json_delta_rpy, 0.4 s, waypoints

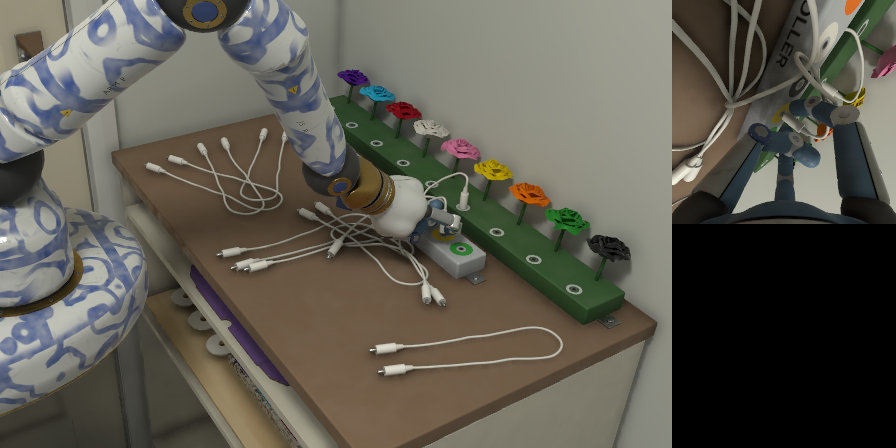R 630 -123 891, 77 2 -64, 64 -3 77, 29, tips 0 29 101, 19 4 142, -15 12 142. Base. Camera -67 -922 1585, 45 70 -55, 85 -52 4

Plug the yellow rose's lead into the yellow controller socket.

{"arm": {"position": {"x": 0.1, "y": -0.7, "z": 0.6}, "rotation": {"roll": -0.1, "pitch": 0.0, "yaw": 0.0}, "grip": 0.19, "thumb": {"thumb_x": 0.0, "thumb_y": -0.4, "thumb_z": 0.6}, "index": {"index_x": -3.5, "index_y": 4.1, "index_z": 3.8}, "middle": {"middle_x": 0.2, "middle_y": -2.9, "middle_z": 4.3}}, "base": {"forward": -0.1, "left": 0.1, "turn_left": 0.0}}
